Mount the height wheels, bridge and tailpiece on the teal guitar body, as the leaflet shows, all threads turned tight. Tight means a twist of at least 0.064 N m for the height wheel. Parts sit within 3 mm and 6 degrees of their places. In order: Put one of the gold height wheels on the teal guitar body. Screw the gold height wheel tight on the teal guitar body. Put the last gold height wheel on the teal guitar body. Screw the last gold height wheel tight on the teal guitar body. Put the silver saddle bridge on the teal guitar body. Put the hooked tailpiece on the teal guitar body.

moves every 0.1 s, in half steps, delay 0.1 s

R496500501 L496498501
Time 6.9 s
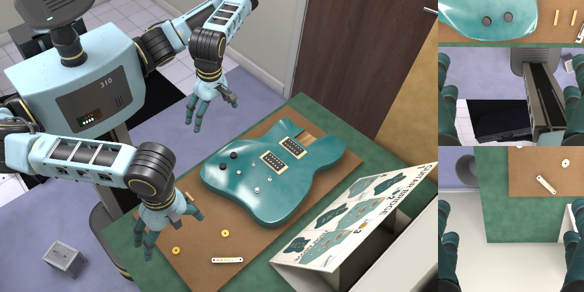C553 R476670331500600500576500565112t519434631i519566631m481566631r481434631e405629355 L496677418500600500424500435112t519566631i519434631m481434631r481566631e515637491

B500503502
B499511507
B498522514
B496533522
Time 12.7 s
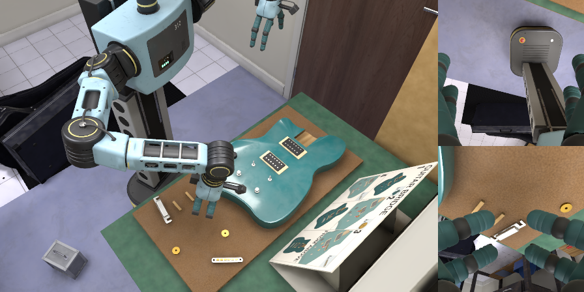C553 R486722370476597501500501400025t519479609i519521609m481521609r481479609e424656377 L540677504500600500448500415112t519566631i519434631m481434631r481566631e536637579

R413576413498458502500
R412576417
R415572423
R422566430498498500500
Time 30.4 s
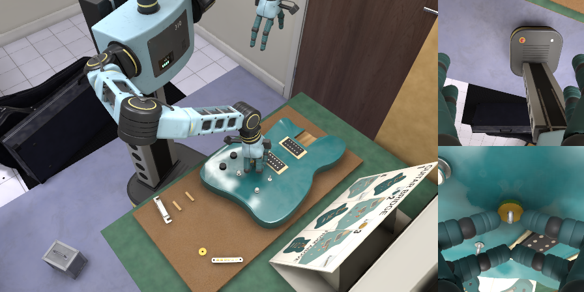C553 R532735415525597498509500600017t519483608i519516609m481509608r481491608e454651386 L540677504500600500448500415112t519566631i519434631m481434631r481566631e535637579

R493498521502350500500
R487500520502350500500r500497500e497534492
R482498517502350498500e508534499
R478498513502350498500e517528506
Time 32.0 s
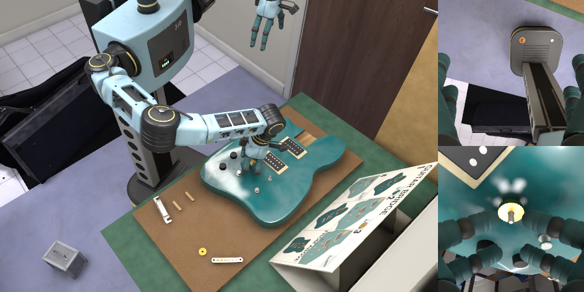C553 R522735415475597496516500401017t519483608i519517609m481516609r481484609e466661393 L540677504500600500448500415112t519566631i519434631m481434631r481566631e536637579

R511498480500350500500e498484500
R514500484500350500500
R516498488500352500500
R519498493500352500500
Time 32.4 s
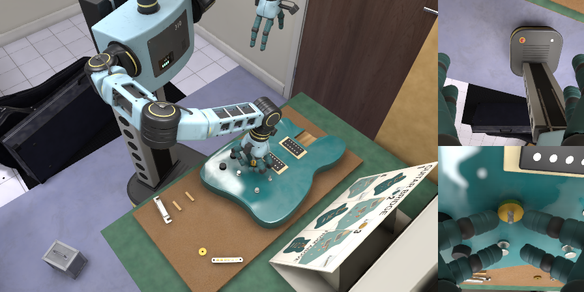C553 R525735411487597479585500447017t519483608i519517609m481516609r481484609e465659392 L540677504500600500448500415112t519566631i519434631m481434631r481566631e535637579

R520498495498354500500
R518500499498370500500
R514502502500392500500
R509500505500430500500
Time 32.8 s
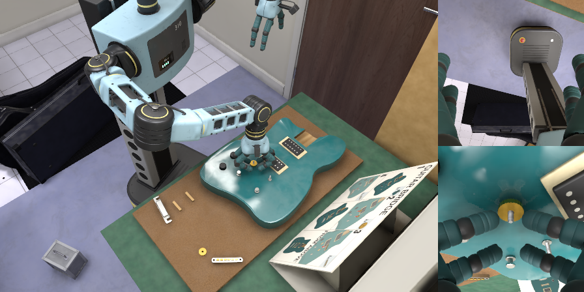C553 R528735410506597475597500524017t519483608i519517609m481516609r481484609e461658389 L540677504500600500448500415112t519566631i519434631m481434631r481566631e535637579

hold
hold
R498500500
hold
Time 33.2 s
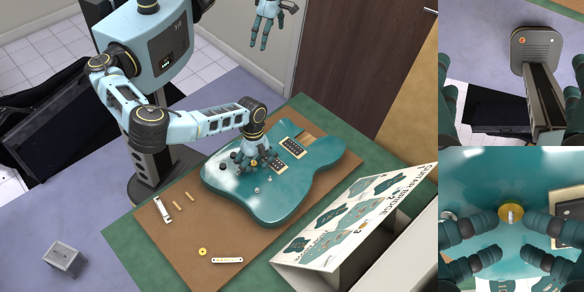C553 R530735411511597477589500545017t519483608i519517609m481516609r481484609e460658388 L540677504500600500448500415112t519566631i519434631m481434631r481566631e535637579

hold
R498500498500504500500t500504500i500495500m500495500r500505500
R496500499502506500500
R496500501502508500500t500504500
R496500501500514500500t500504500i500500501m500495500r500505500
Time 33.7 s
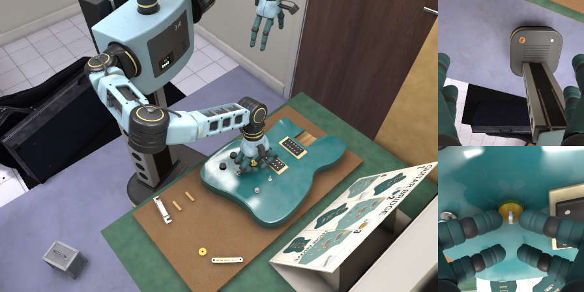C553 R529735411511597477590500543011t519486609i519514609m481512609r481488609e460658388 L540677504500600500448500415112t519566631i519434631m481434631r481566631e535637579

R492500499500534500500t500500501m500495501r500505501
R488500498500560500500t500499500m500495500
R484502498500596500500i500500499m500495500r500505500
R480500499500626500500t500502498i500496497m500498498r500502498e527502520
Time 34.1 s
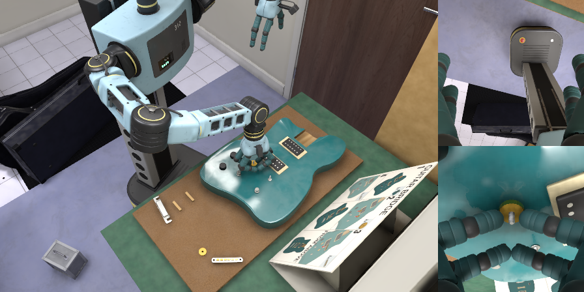C553 R528735411504597475599500515012t519486609i519514610m481507609r481493610e461659390 L540677504500600500448500415112t519566631i519434631m481434631r481566631e535637579

R476500503498644500500t500506497i500492495m500495495r500505495
R475500508498652500500t500508495i500489493m500492492r500508492
R478500513498652500500t500508495i500489493m500491493r500509493
R480500517500654500500m500492494
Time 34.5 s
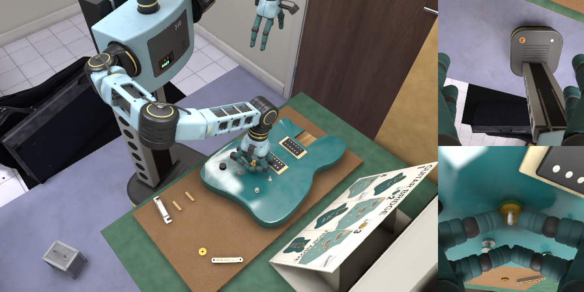C553 R524736412484597481578500437010t519487609i519513609m481505607r481494607e466660393 L540677504500600500448500415112t519566631i519434631m481434631r481566631e536637579

R485500520500654500500
R489500524500654500500
R495500525500654502500
R499500524500654502500e488508489
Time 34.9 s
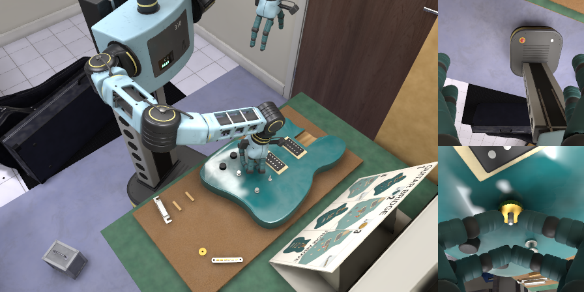C553 R522736416475597500502500400010t519487609i519513609m481505607r481495607e465663392 L540677504500600500448500415112t519566631i519434631m481434631r481566631e536637579

R505500523500654502500e484502486
R509500521500654500500
R514500516500654500500
R518500514500654500500
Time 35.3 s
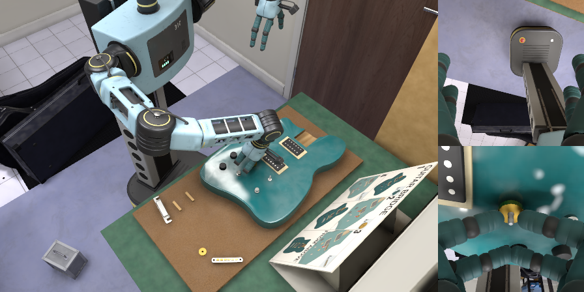C553 R524736420484597519425500434010t519487609i519513609m481505607r481495607e461663389 L540677504500600500448500415112t519566631i519434631m481434631r481566631e536637579

R519500507500656502500
R521500503502656500500
R522500497502656500500e469480482
R521500493502654500500
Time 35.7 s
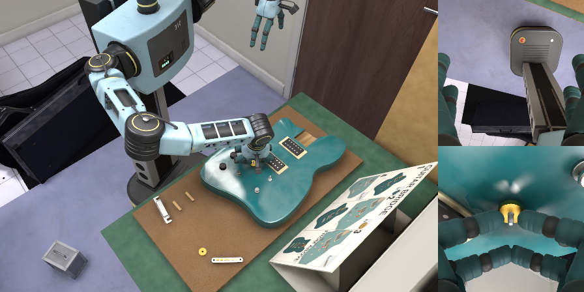C553 R528736421504597525401500517010t519487609i519513609m481505607r481495607e455661385 L540677504500600500448500415112t519566631i519434631m481434631r481566631e536637579

R518500487500654500500
R516500484500654500500
R511500480500654500500
R507500479500654500500
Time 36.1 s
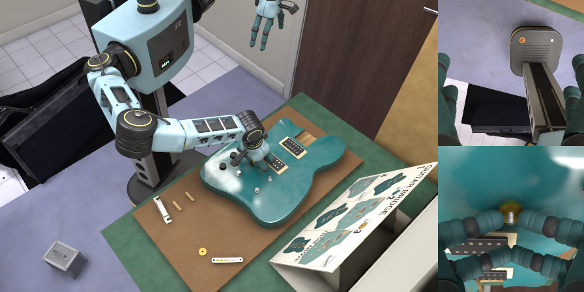C553 R532736418521597513449500586010t519487609i519513609m481505607r481495607e453656385 L540677504500600500448500415112t519566631i519434631m481434631r481566631e536637579

R501500476500654498500e519462518
R497500476500652498500e525464523
R493500479500634498500
R492500483500610498500
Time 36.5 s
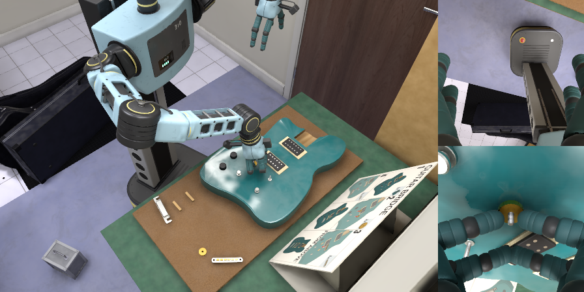C553 R532736414524597492531500595010t519487609i519513609m481505607r481495607e456650388 L540677504500600500448500415112t519566631i519434631m481434631r481566631e536637579

R492500489500572500500
hold
hold
hold
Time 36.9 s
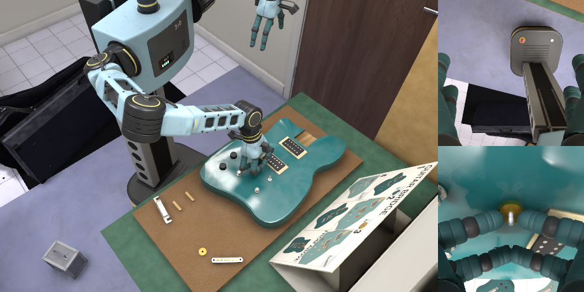C553 R531736413521597486559500581010t519487609i519513609m481505607r481495607e458649389 L540677504500600500448500415112t519566631i519434631m481434631r481566631e536637579

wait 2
R498498500500496500500t500504497i500494496m500496497r500504497
R498498502500486500500t500501500i500501500m500499500r500499500
R501496508500446500500t500498500i500502500m500502500r500498500
R502496514500404498500t500495500i500505500m500504500r500496500
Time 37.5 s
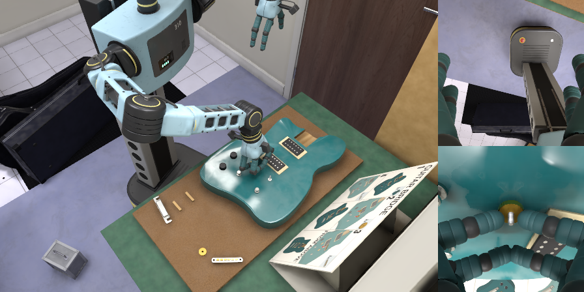C553 R532736413521597486555500583010t519487609i519513609m481506608r481493608e458650389 L540677504500600500448500415112t519566631i519434631m481434631r481566631e536637579

R503498520500370498500
R499500522500356498500t500498500i500501500m500508500r500493500e477524481
R495500523500352498500m500507501r500493501e482528484
R491498521500350498500i500499500e490530489
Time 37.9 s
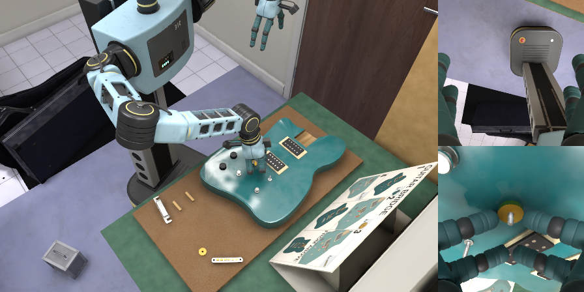C553 R532736416525597503489500599018t519483609i519517609m481511608r481488608e453653385 L540677504500600500448500415112t519566631i519434631m481434631r481566631e536637579

R487498520502350498500m500503501
R482498517502350500500m500502501
R480500513502350500500
R477500509502348498500
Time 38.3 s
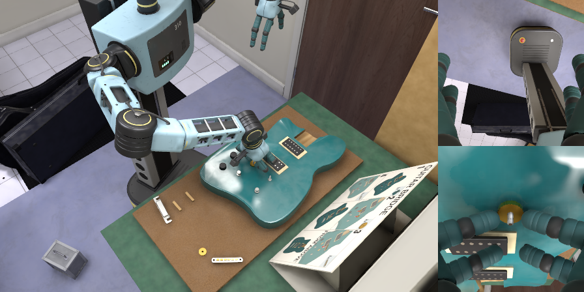C553 R530735420514597521418499558017t519483609i519516609m481516609r481484609e454659385 L540677504500600500448500415112t519566631i519434631m481434631r481566631e535637579

R475500506502348498500
R474498502502348498500
R475498495500350500500e542510526
R477498491500350500500e542504528
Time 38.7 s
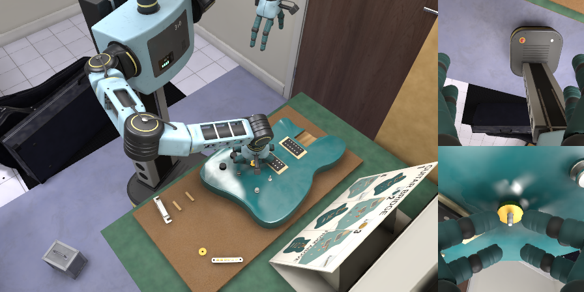C553 R526735420494597525403500476017t519483609i519516609m481516609r481484609e458663387 L540677504500600500448500415112t519566631i519434631m481434631r481566631e535637579

R480498487500350500500
R484500484500350500500
R487500480500350500500
R491500479500350500500
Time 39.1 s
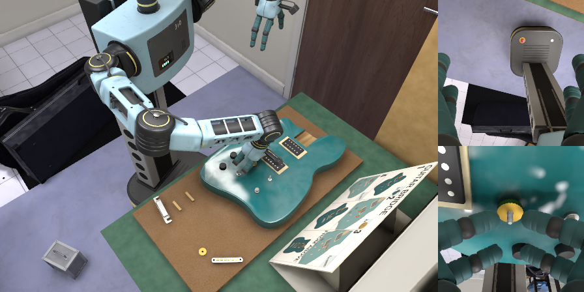C553 R523735418477597512454500411017t519483609i519516609m481516609r481484609e464663391 L540677504500600500448500415112t519566631i519434631m481434631r481566631e536636579

R497498476500350500500
R501498478500350500500e514486512
R507498479500350500500
R511498480500350500500
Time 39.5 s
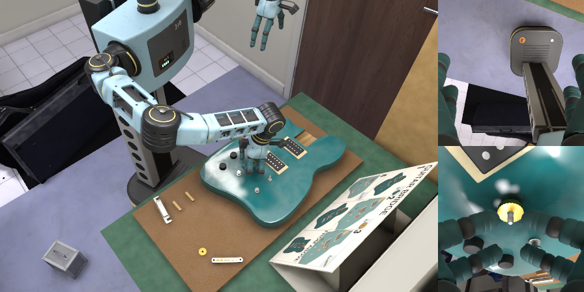C553 R522735414476597491537501407017t519483609i519516609m481516609r481484609e466661393 L540677504500600500448500415112t519566631i519434631m481434631r481566631e536636579

R514498484500352500500
R516500488500352500500
R519500493500350498500
R522500497500354498500
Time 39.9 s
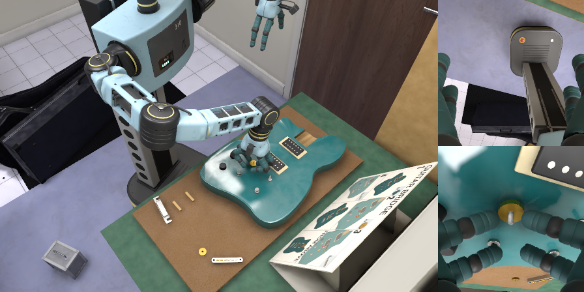C553 R525735411491597476594500466017t519483609i519516609m481516609r481484609e464659391 L540677504500600500448500415112t519566631i519434631m481434631r481566631e536636579

R518500499500370498500e475486483
R514500502500394500500e478490485
R508500503500430500500
hold
